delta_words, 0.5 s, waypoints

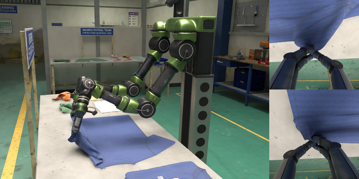R -407 569 1647, -26 96 -11, 38 0 -92, 0, tips 0 -9 145, 12 4 146, -12 3 147. L -298 519 1239, -28 96 -4, 13 0 -99, 0, tips 0 5 145, 12 -8 145, -12 -7 148. Base. Camera 1441, 0 23 97, 100 -1 0

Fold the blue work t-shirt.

R left 5 down 3 near 1 tipaway 0t500526485i500480490m500479488 L left 7 down 5 near 2 cw 1t500476485i500514493m500522488 B500500500
